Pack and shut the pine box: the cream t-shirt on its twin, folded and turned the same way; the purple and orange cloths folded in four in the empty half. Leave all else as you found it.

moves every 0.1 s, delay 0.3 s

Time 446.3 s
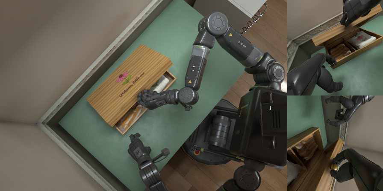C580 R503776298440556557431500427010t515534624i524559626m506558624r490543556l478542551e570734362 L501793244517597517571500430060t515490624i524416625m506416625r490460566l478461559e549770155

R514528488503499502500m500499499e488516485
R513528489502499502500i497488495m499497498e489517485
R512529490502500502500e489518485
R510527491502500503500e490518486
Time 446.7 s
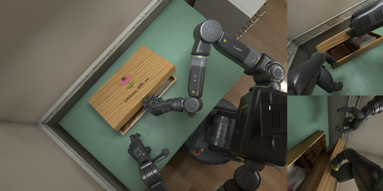C580 R508787293437551559431500427008t515535624i524559625m506556623r490543556l478542551e565740357 L501793244517597517571500430060t515490624i524416625m506416625r490460566l478461559e548770155

R509527492503500503500e490518485
R508525494503500502500e492517487
R507523495502500501500e494516490
R506520497501500501500m501499500e496514492
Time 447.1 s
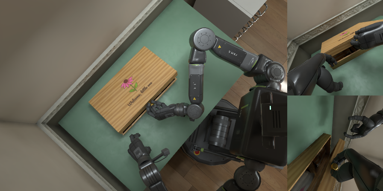C580 R511798289435547560432499427007t515535624i523559625m505555622r490543556l478542551e562747352 L501793244517597517571500430060t515490624i524416625m506416625r490460566l478461559e548770155

R505519497501500501500e496514492
R504515498501500501500e497512494
R503512499e498509495
R503506500
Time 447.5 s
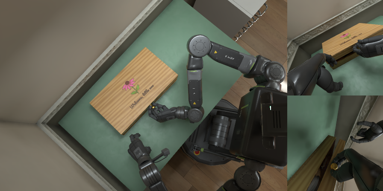C580 R513806288434543562432500427008t516535624i524560625m506555621r490543556l478542551e560752348 L501793244517597517571500430060t515490624i524416625m506416625r490460566l478461559e549770155

hold
R502500500i498486495m500500502
hold
hold
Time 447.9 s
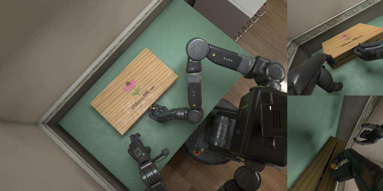C580 R513809287434542562432500427008t516535624i524560625m506555621r490543556l478542551e559755347 L501793244517597517571500430060t515490624i524416625m506416625r490460566l478461559e548770155

R502501501
R502502501
R502503501
R502503501
R502503501
R502502501t501516494i497485494m501502502
R502501501
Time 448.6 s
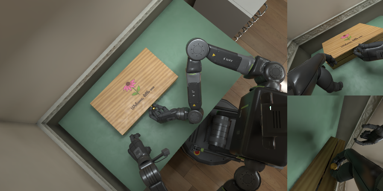C580 R513810287433542562432500427008t516535624i524560626m505555621r490543556l478542551e559755347 L501793244517597517571500430060t515490624i524416625m506416625r490460566l478461559e548770155

hold
hold
R501502501500500499500t500508497i498492497m500501501
Rt500500501i499500500m500499500
Rt500499500i500501500m500501500
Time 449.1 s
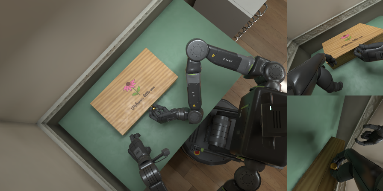C580 R513811287434542562432499427008t516535624i525560626m506555621r490543556l478542551e559756347 L501793244517597517571500430060t515490624i524416625m506416625r490460566l478461559e548770155

Rt500498500i500502500m500502500
Rt500498500i500502500m500503501
Rt501497500i500502500m500503501
R501499501t501490500i500509499m501512502r500498504l501498502
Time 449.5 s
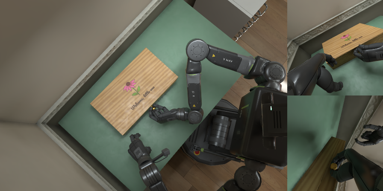C580 R514812287434542562432500427011t515533624i525562626m506557621r490543556l478542551e559756346 L501793244517597517571500430060t515490624i524416625m506416625r490460566l478461559e548770155

Rt500483500i500513499m501522503r500499503l500499503
Rt499482500i499517500m501530503r500498507l501498506
Rm500529502r500500504l500500504
Rm500523501r500500504l500500502
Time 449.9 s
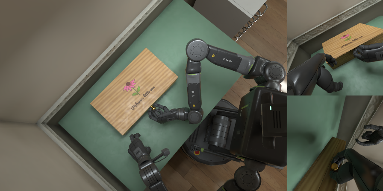C580 R514812287434543562432500427031t516523624i525571625m506567622r490542558l478540553e559756346 L501793244517597517571500430060t515490624i524416625m506416625r490460566l478461559e548770155

Rm499515501r500500502l500500502
Rm499507501r500500502
Rm499502502
Rm499499502r500499501l501500501
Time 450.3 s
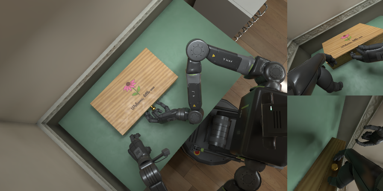C580 R514812287434543561432500427062t515511624i524582626m507595624r490541564l478540557e559756346 L501793244517597517571500430060t515490624i524416625m506416625r490460566l478461559e548770155

Rm499496501r500499501
Rm499494501
Rm499492501r500500501l500499501
Rm498491501
Rm498489500
R501498503m499490500
R505495498m499491499
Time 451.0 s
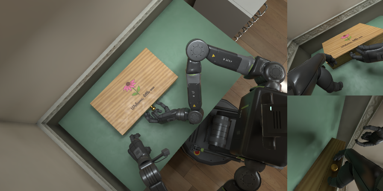C580 R514812286433543561433500426061t515511624i524582626m507592626r490540566l478539560e559756346 L501793244517597517571500430060t515490624i524416625m506416625r490460566l478461559e548770155

R510491493m499493499
R516488487499501500500m500498500
R518486486497502499500
R517485490493504498500m501502500e498499494
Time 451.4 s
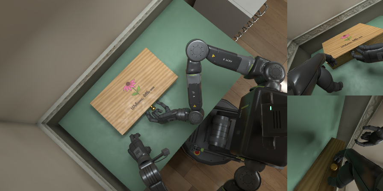C580 R516811285434543562432500427056t515511624i524582626m505581625r490540566l478539560e559756345 L501793245517597517571500430060t515490624i524416625m506416625r490460566l478461559e548770156

R514485495489505497500e500498501
R514484499487506496500
R514483499487506495500
R514483498487506495500
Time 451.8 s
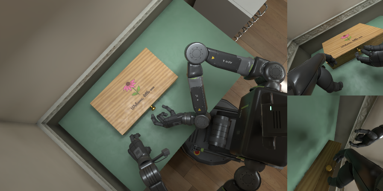C580 R522805281438550560429496430056t515511624i524582626m506582625r490540566l478539560e558756343 L501793244517597517571500430060t515490624i524416625m506416625r490460566l478461559e548770155

R513484498488506496500
R513486499488506496500
R512487499490505496500
R509489499491504497500
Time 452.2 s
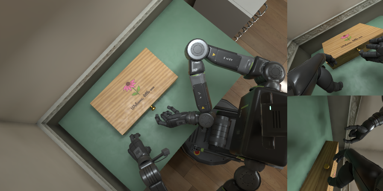C580 R527800280446564555423489437056t515511624i524582626m506583625r490540566l478539560e559757346 L501793244517597517571500430060t515490624i524416625m506416625r490460566l478461559e548770155

R507491499494503498500
R504495500497502499500
R502498501499501500500
hold
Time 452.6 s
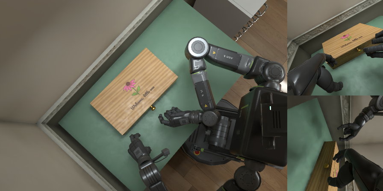C580 R531796279453573549419485444056t515511624i524582626m506583625r490540566l478539560e559758347 L501793244517597517571500430060t515490624i524416625m506416625r490460566l478461559e548770155

hold
hold
R502499500
hold
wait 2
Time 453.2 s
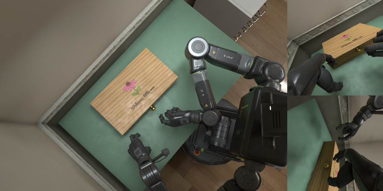C580 R532796279453574549418485445056t515511624i524582626m506583625r490540566l478539560e559758347 L501793244517597517571500430060t515490624i524416625m506416625r490460566l478461559e548770155

hold
hold
hold
hold
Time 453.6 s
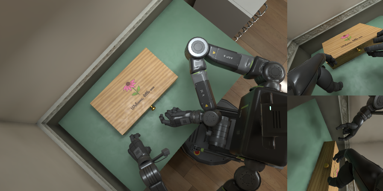C580 R532796279453574549418485445056t515511624i524582626m506583625r490540566l478539560e559758347 L501793244517597517571500430060t515490624i524416625m506416625r490460566l478461559e548770155

hold
hold
R501499501
hold
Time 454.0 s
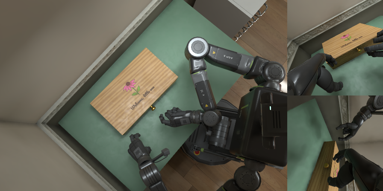C580 R532796279453574549418485445056t515511624i524582626m506583625r490540566l478539560e559758347 L501793244517597517571500430060t515490624i524416625m506416625r490460566l478461559e548770155

done
